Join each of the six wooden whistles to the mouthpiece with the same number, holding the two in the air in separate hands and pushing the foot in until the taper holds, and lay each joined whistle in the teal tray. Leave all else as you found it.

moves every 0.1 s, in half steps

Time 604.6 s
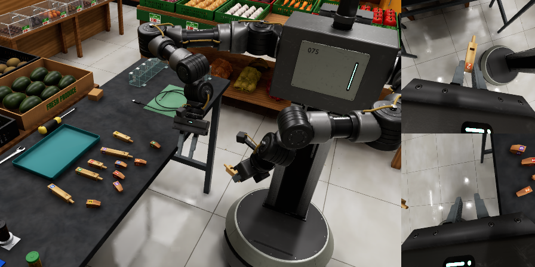C536 R496687473480584450408502540028e466619549 L540683447470586542581500559017e621616428

R400526535503602500500e506438414
R397528538504604499500e515426406
R400524538504604499500e524416404
R403522541506604500500e525434416
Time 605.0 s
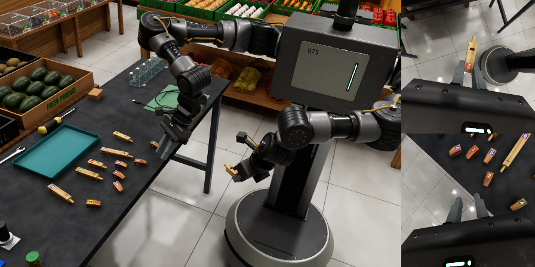C536 R479692479457586472449502586028e468606534 L539683447470586542581500559017e621616428

R411520539506594500500e522458435
R429518534503578500500e518476451
R453510523503552500500e512482471
R480502510
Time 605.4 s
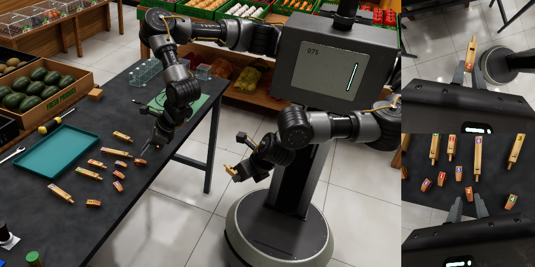C536 R463696486449586501503500600028e472600525 L539683447470586542581500559017e621616428

R496500501501506501500
hold
R500500500500500500500
hold
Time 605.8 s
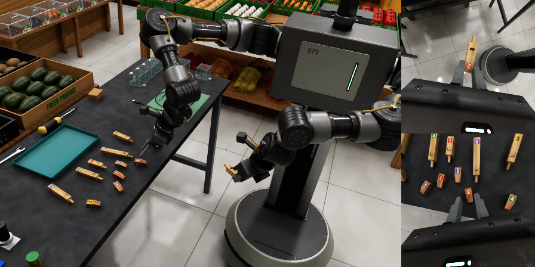C536 R463696486449586502504500600028e472600524 L540683447470586542581500559017e621616428

hold
R492522500
R483544502
R477558504500502500500
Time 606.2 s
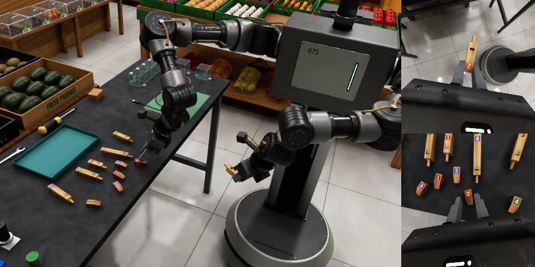C536 R461702486449586502504500600028e472603524 L540683447470586541581500559017e621616428

R477556504
R486534502
R496512501
hold
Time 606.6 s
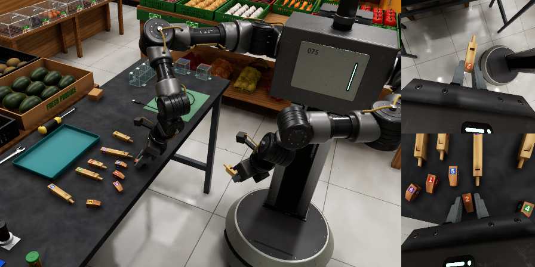C536 R458708487449586502505500600028e471608524 L539683447470586542581500559017e621616428

hold
hold
R500500500500500500472
hold
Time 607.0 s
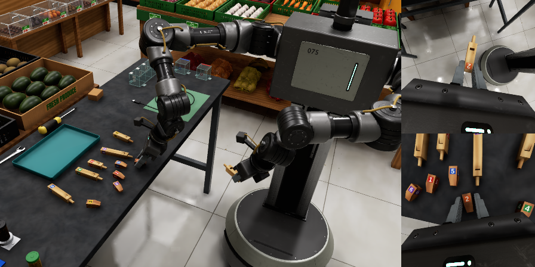C536 R458708487449586502505500600027e471608524 L539683447470586542581500559017e621616428

hold
hold
hold
hold
R500484500
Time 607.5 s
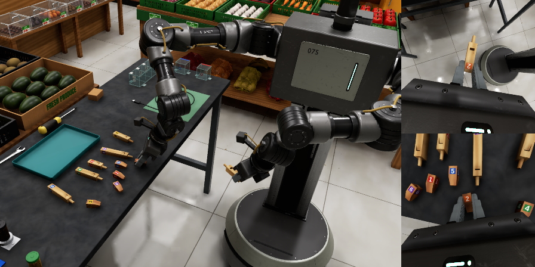C536 R458708487449586502505500600018e471608524 L539683447470586542581500559017e621616428

R500460500
R514436495500486500500e497458521
R536426487500464500500e497450530
R558434478500440500500e497458535
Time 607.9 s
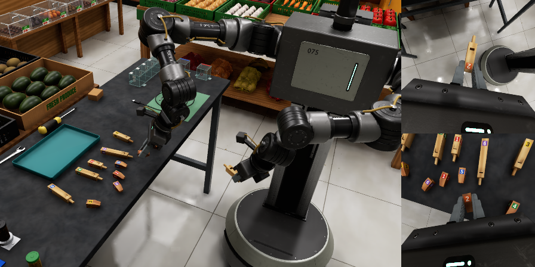C536 R463695485450586494488500599018e471601528 L539683447470586542581500559017e621616428

R575458470500420500500 L500500500
R587478468500410500500
R591484467500406500500e482526567
R592484469500406500500e483532571
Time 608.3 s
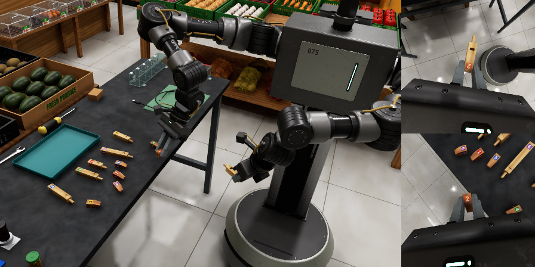C536 R480690479462586466432499573018e468600538 L539683447470586542581500559017e621616429

R594484470500406500500 L501502501
R597482470499406499500
R599482470499404499500
R599484473499406499500
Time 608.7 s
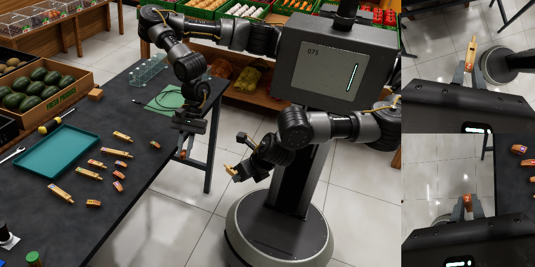C536 R497687474487586451403499525018e466605549 L539683447470586541581500559017e621617428

R598484474499404499500e498506515
R599482476500404497500e501494489
R599482476500406497500
R588486470500424497500
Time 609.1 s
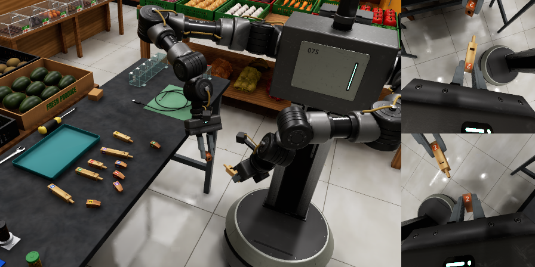C536 R517684470520586454409499460018e466604547 L539683447470586541581500559017e621617428

R567492461499454499500
R543496464499480499500
R521500481 L500500500
hold
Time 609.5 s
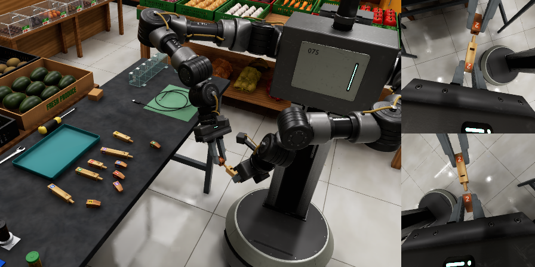C536 R527683463530586459419500441018e468604537 L540683446470586542581500559017e621616428

R500498500500500500500
hold
R501500499 L500500500
R503502497 L499500501
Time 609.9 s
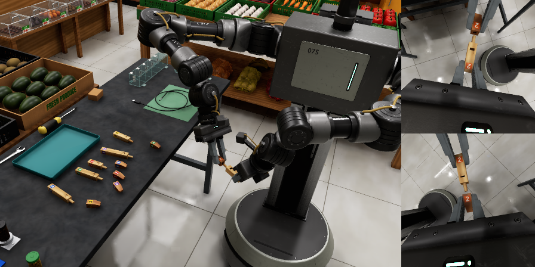C536 R527683463530586459419500441018e468603537 L539683447470586542581500559017e621617428

R504502496499502499500 L497500505
R506502492 L495500510
R508500491 L492500512
R511500485 L491500514501500501500
